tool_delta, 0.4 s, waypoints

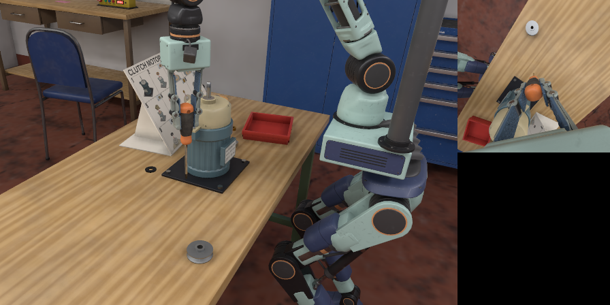R -85 357 843, 0 100 -1, -89 0 -46, 31. Base. Camera 606, 2 46 89, 100 -4 0

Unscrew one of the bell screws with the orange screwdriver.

R481488471499500606469 B500500500
